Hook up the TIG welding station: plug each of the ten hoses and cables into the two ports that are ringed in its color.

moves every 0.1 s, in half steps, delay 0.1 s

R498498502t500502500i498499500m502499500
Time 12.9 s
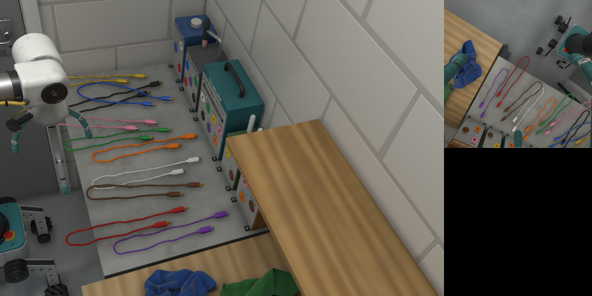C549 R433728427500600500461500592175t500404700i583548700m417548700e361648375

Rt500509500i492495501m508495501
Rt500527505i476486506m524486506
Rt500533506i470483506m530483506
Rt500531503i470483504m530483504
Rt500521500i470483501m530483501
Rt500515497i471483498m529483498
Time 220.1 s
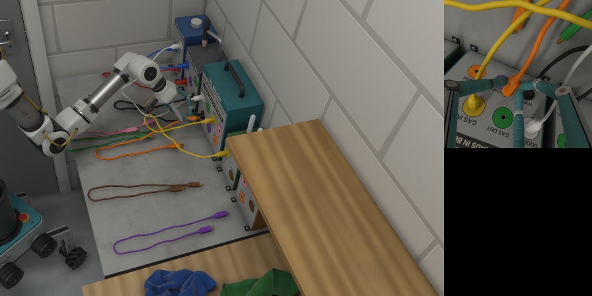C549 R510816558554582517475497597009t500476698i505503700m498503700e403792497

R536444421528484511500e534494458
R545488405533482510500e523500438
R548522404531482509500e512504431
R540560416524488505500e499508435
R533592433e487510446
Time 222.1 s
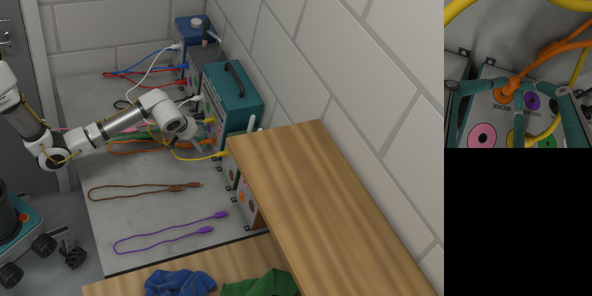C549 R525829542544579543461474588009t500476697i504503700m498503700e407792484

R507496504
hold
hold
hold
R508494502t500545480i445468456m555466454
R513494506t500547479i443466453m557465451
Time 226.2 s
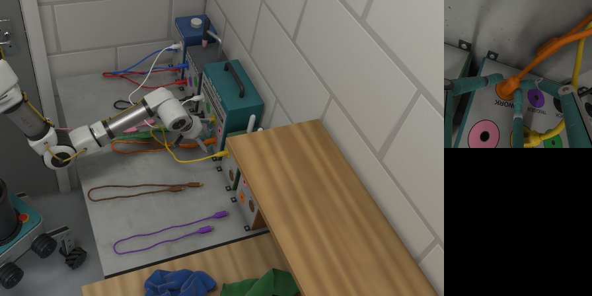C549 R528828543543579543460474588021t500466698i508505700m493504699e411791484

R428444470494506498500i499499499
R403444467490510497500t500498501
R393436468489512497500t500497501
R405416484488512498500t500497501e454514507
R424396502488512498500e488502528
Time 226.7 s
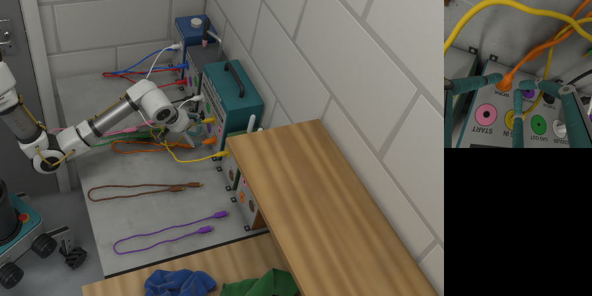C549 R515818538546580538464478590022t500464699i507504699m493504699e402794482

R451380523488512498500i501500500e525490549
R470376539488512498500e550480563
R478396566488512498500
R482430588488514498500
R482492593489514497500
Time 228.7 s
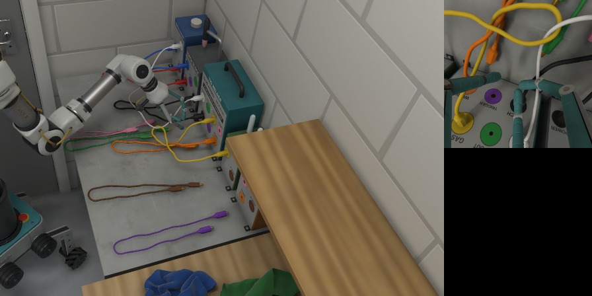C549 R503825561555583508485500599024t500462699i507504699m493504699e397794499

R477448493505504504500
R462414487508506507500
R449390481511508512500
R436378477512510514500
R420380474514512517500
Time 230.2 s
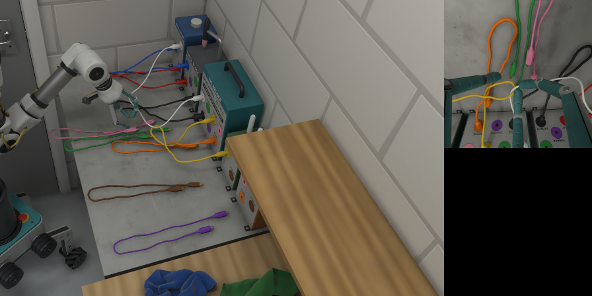C549 R457816547535591522508473596024t500462699i508504699m493504699e364797498

R463610485510506509500e458502410
R472592489507504506500e466498440
R483570495
R490556497501502502500
R494534498
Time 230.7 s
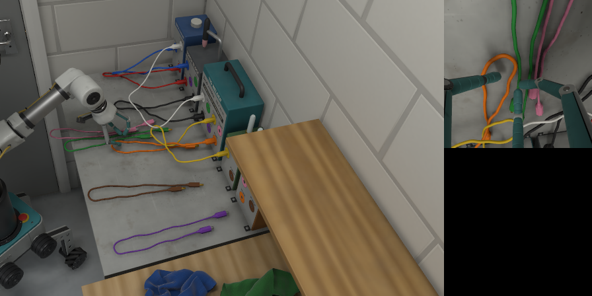C549 R451836545531592526513469594024t500462699i508504699m493504699e355797481

R496518499
hold
hold
Rt500499501
Rt500498502
R497502497t500497502
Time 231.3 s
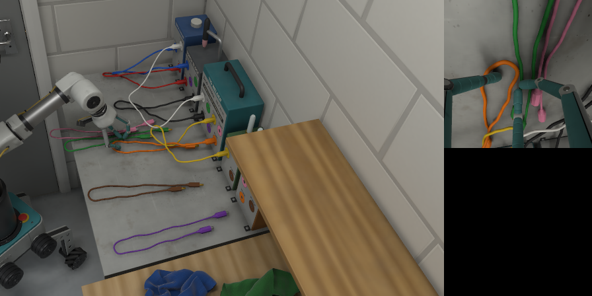C549 R450839544530592525514469594023t500463699i508504699m493504699e354797480

R489502482t500496502
R478504462t500494501
R467504438t500492500
R458504418t500488499e455482413
R453504406t500486499e458476389
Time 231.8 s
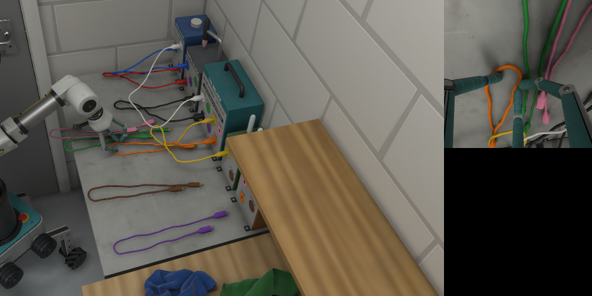C549 R447839539530592526514469594022t500464700i508504699m493504699e351796476

R450502401t500485499e453470386
R448504401t500487501e443464397
R450498408t500491502
R462472432t500495504
R476444461t500498505
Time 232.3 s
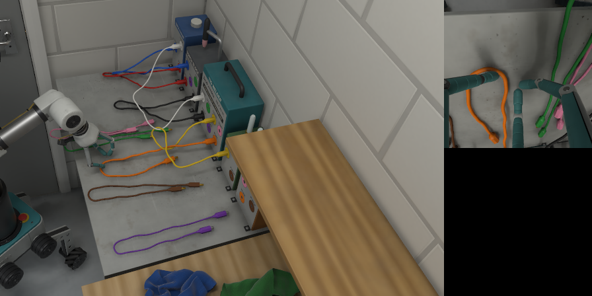C549 R439839521531592526513469594026t500459699i508504699m493504699e341791457

R482430482t500500502
R485434493t500500499
R486454498t500498497
Rt500496498
R490488499
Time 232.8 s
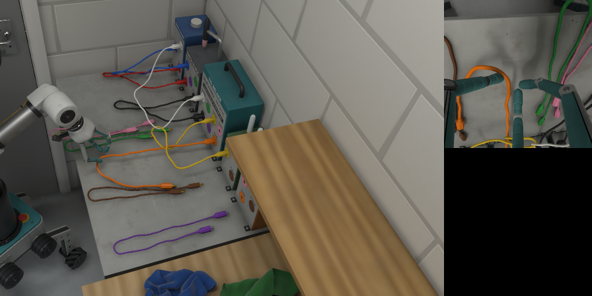C549 R438828518531591526513468594020t500467699i508504699m493504699e341790454

hold
hold
hold
R507500496
R530504492
R560506489
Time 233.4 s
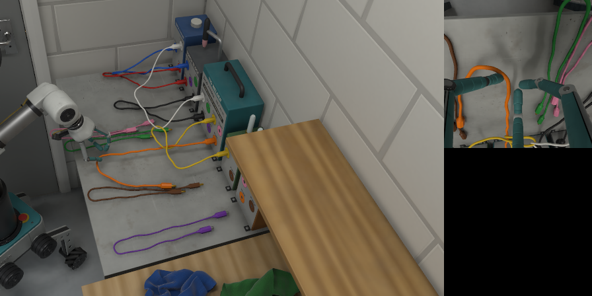C549 R438828518531591526513469594021t500467699i508504699m493504699e342790454

R586504486e588524508
R601498482t500499500e600524509
R606494482e600520507
R589492483e587514503
R567492485e566510501
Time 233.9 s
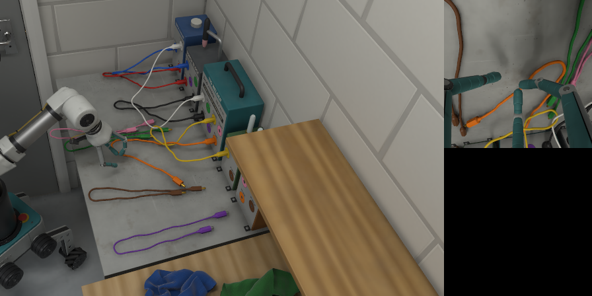C549 R454829515530592526514469594024t500462699i508504699m493504699e357794455

R540492491
R520494496
hold
hold
hold
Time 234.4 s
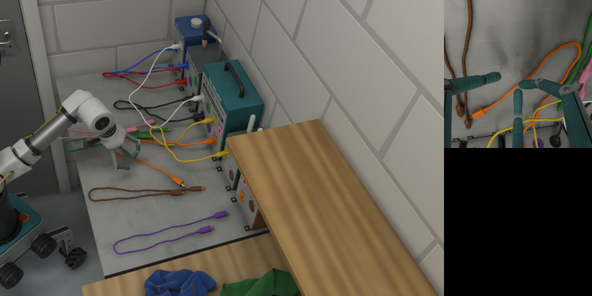C549 R463828513530592526514469594024t500462699i508504699m493504699e366796456

hold
hold
R498500501
hold
hold
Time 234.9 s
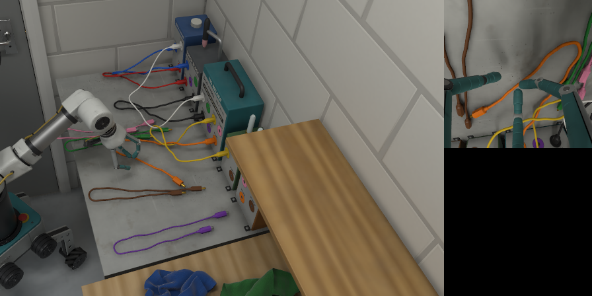C549 R463828513530592526514469594024t500462699i508504699m493504699e366796456

hold
R511498499499506498500
R526500497495512494500
R547500495490522491500
R563502492487530488500
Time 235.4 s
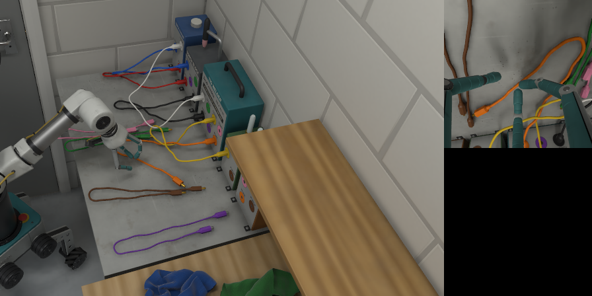C549 R466828512532592523517470594024t500462699i508504699m493504699e367796457

R574502491485534487500
R580504491483538487500
R583502489482540484500
R584502492482540484500
R584502490482540484500
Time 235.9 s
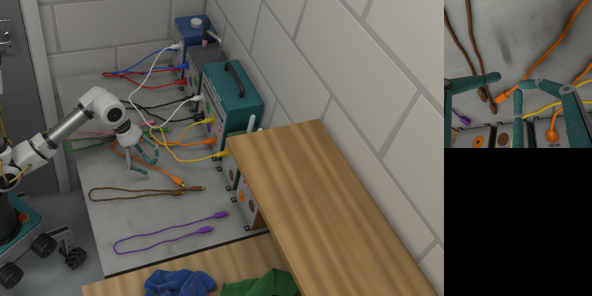C549 R482829509543590504537478590024t500462699i508504699m493504699e375798465

R584502490482540484500
R582504491482538484500
R578504492484536485500
R563502492487530488500
R548498494490522491500
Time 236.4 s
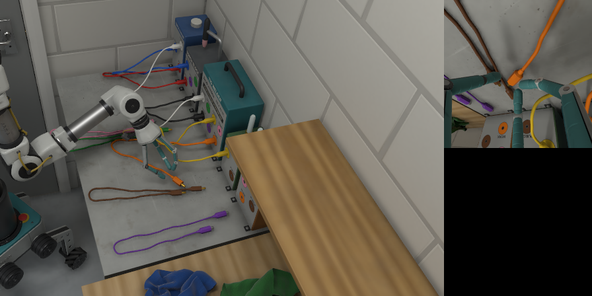C549 R499830506550584481558483580024t500462699i508504699m493504699e386798476

R528498496493514494500
hold
hold
hold
hold
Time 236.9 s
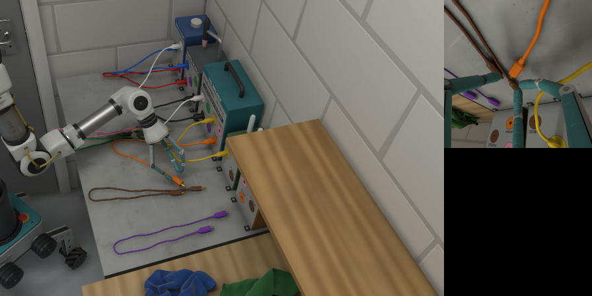C549 R504830505551582474563484576024t500462699i508504699m493504699e392797481

R496514499500498500500
R496530499500496500500
R501536504500494500500
R507530512
R510520516
R510516516
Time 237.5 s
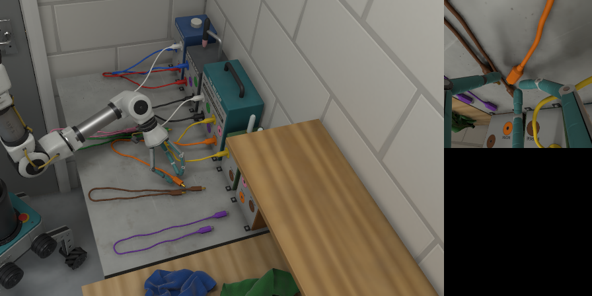C549 R505835505552582475562485577024t500462699i508504699m493504699e391797480

R504520507
R501526502
R498520499
hold
hold
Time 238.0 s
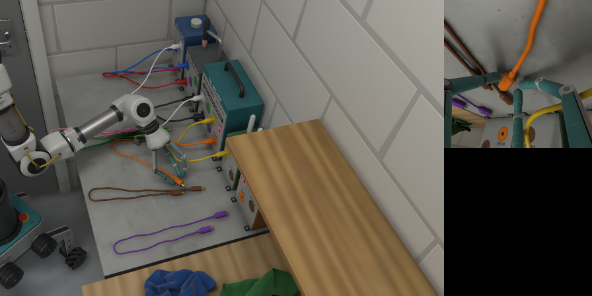C549 R506840507552582475561484577024t500462699i508504699m493504699e391797480

hold
hold
R495500496t500505500i496498500m504497500
R493500496
R492500493501500498500t500505500i496498500m504498500
R492498493t500505500i496499500m503499500
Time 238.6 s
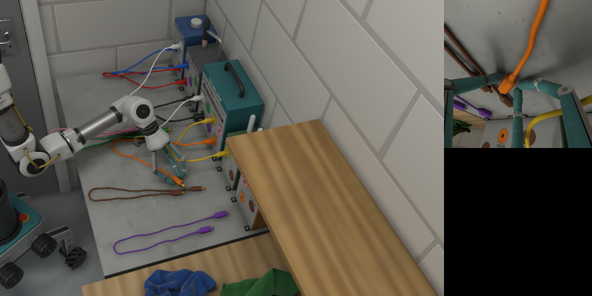C549 R506841507552582475561484577018t500466699i506503699m495502700e391797480

R493498494
R495494496t500504500
R495476494500494500500t500500501i497499499
R495450490498486499500t500513497i481490491m519490491
R492420472496476501500t500528491i465481480m535480479
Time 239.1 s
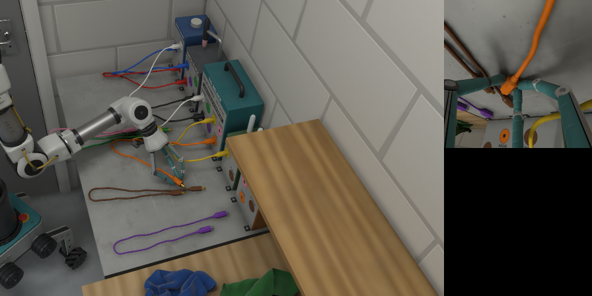C549 R505840506552582476561484578014t500470700i505502700m495502701e390797479

R489398453494468500500t500538485i453475468m548475467
R485384437494462500500t500527488m546481469
R485380426494460500500t500491505i499507501m502507501
R489390417494456500500t500492506
R494410415491454502500t500494505i499506501
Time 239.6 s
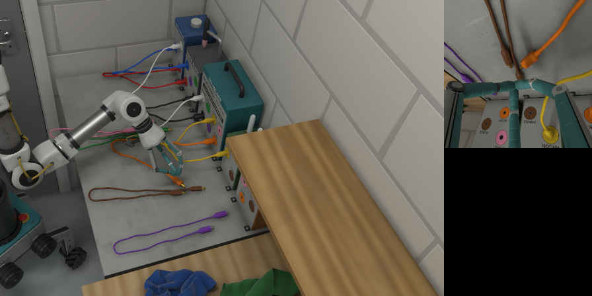C549 R504822498556581485543487589003t500488695i503495698m496495699e390796466

R500436423491452502500t500502501m503503500
R504456432491450502500t500505500
R508472440492450500500t500505500
R510480440492450500500t500504500
R512488441492450500500t500505500
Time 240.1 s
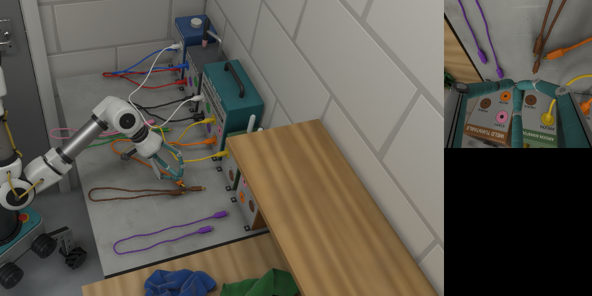C549 R504810483558581501509493599003t500487699i505502700m495501701e390789440

R516494440492452500500t500505500
R521498446494452500500t500504500e501452419
R525502451493452502500t500505500e509452430
R537512459494456500500t500505500e524454442
R555522469494464500500t500505500e539460460
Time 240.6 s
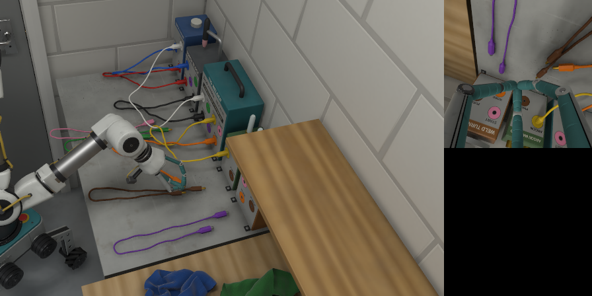C549 R508809473555582514479497598000t500492700i505502700m495502701e389781427

R578542490496476499500t500505498i491495497m509495497e562474489
R598556513m509495496e580488518
R609566533i492495497e594496543
R613568540t500505498e598498555
R610566544e597496560
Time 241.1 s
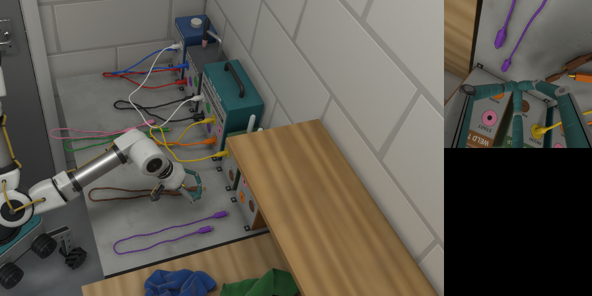C549 R523818472552583521463500593000t500494700i505502701m495502701e401776425

R602558541e592494561
R585542536m507496496e579492555
R567526528
R543512517m507496497
hold
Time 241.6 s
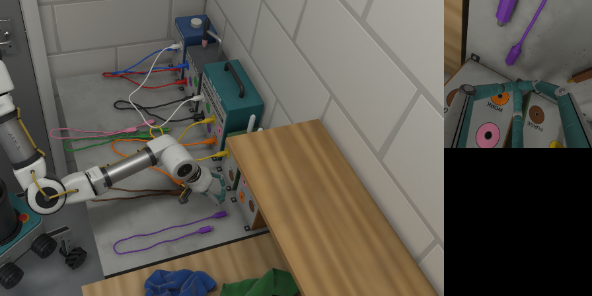C549 R543829480552583521463500593000t500494700i504502701m495502700e417776436

hold
R499496502500500500500i493495497
hold
hold
Rt500489499i504502499m497502499
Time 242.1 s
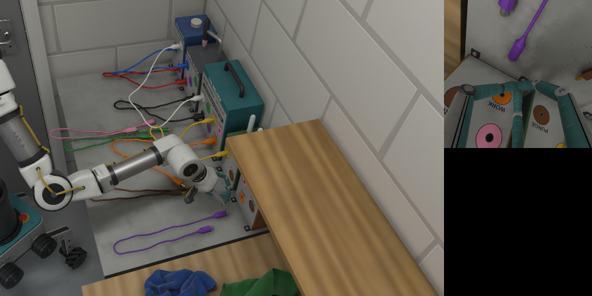C549 R546830481552583521463500593000t500494700i505502701m495502700e420775438

Rt500490499
Rt500488500
Rt500485501i501501500m499501500
Rt500485501
Rt500486500
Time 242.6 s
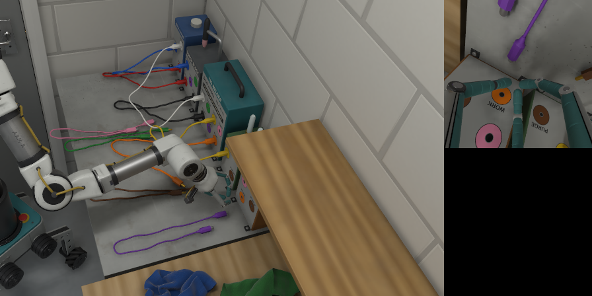C549 R546830481552583521463500593013t500479699i508504700m492504699e420775438

hold
hold
hold
hold
R488478505500508500500
R480458511500516500500
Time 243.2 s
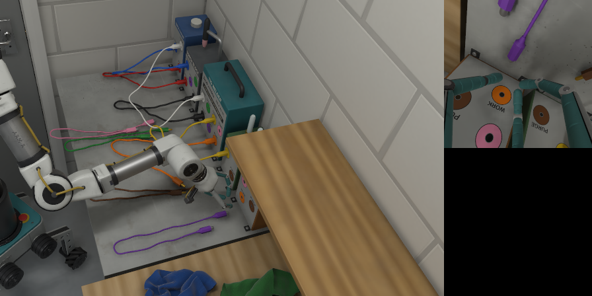C549 R546830481552583521463500593023t500465699i508504700m492504699e420775438

R470428518500528500500
R460408523500536500500
R451400531500542500500e495522538
R442402535500546500500
R431418542500548500500
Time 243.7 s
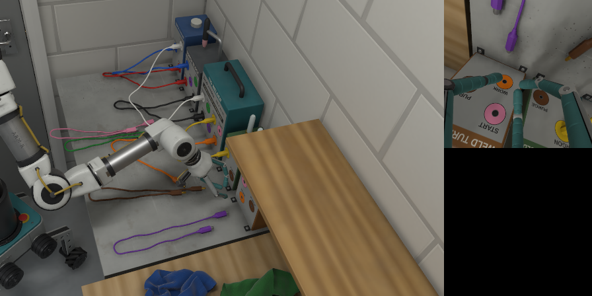C549 R541818484555583511480500598023t500465699i508504700m492504699e418778440

R421436547500550500500
R410460555500550500500
R403480559500550500500
R403508559500548500500
R410530556500548500500
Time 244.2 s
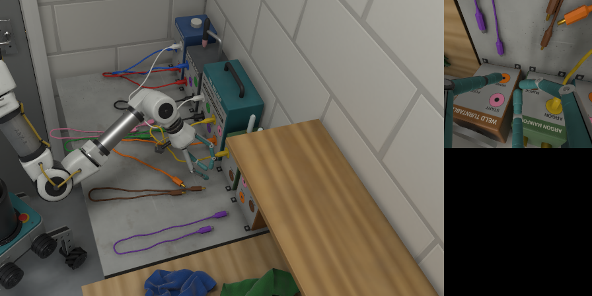C549 R526807492556583493513500599023t500465699i508504700m492504699e415784452

R422556550500548500500
R435578543500548500500
R445592536500546500500
R453596532500544500500
R463584524500536500500
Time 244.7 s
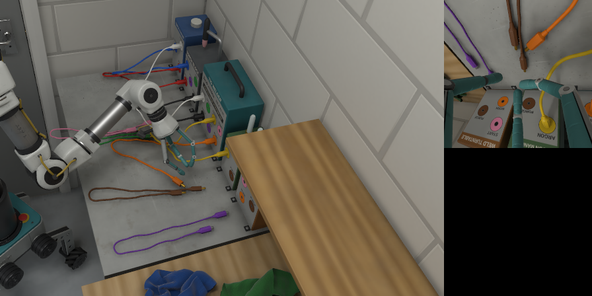C549 R511818501550583475545500590023t500465699i508504700m492504699e407791467

R471564519500528500500
R482540511500518500500
hold
hold
hold
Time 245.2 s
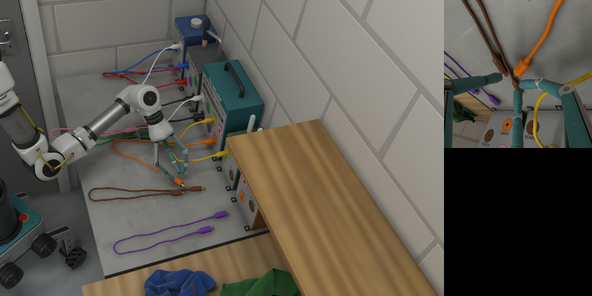C549 R505830504545583466560500580023t500465699i508504700m492504699e403794475

R496498499
hold
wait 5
R496514499
R498528499500498500500
R504532507
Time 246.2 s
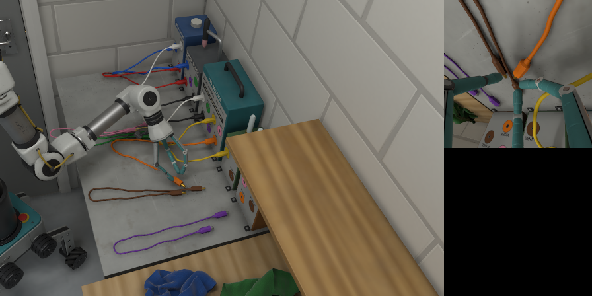C549 R505831504545583466561500579023t500465699i508504700m492504699e403794475

R510524516
R509518517
R505520510
R501524504
R498528501
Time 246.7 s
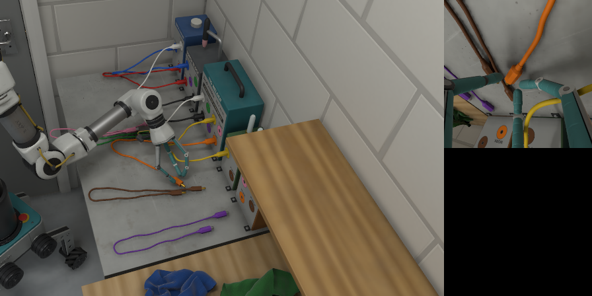C549 R507837506545583466560500580023t500465699i508504700m492504699e403794476

R498522499
hold
hold
hold
hold
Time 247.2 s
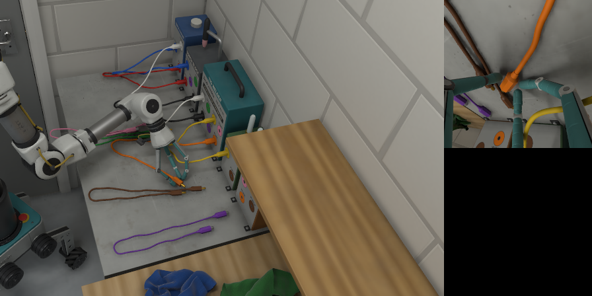C549 R507841506545583466560500580023t500465699i508504700m492504699e403794476

R496498499t500502500i497499500m502499500
R495498496t500504500i495498500m504498500
R493498496t500504500i495498500
R493496496500498500500t500504500i495497500m504498500
R493496496t500504501i495497500m505498500
Rt500504500i494497499
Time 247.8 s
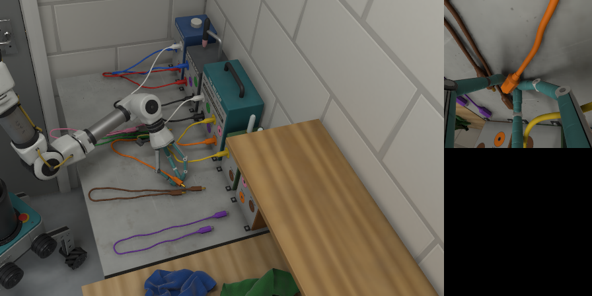C549 R506841505545583467560500580015t500470699i505502701m494502700e402794476

R496488499t500501500m507497499
R498480499t500515496i480489490m520490491
R498464499t500529490i463479477m536480478
R498456499t500540484i451473465m548474466
R498462499
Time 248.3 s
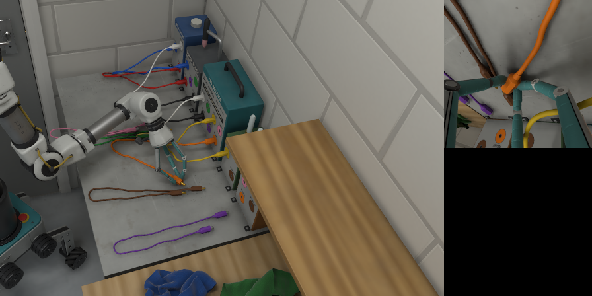C549 R506838505545583467559500581009t500474698i503501701m497501700e402794475

Rm546474467
hold
Rt500535487
hold
hold
R486480490500494500500
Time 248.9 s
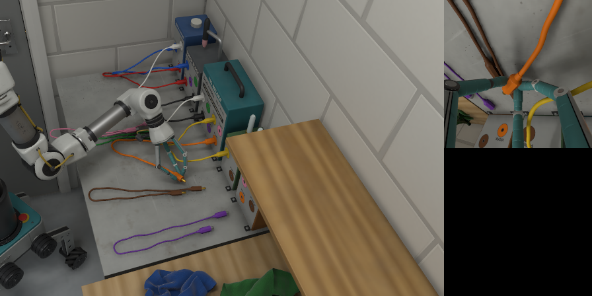C549 R506835505545583467559500581008t500476698i503502701m497502700e403794475

R472460475500488500500
R452438452500478500500
R434422434499472502500
R422412420499466502500
R418408413499464502500
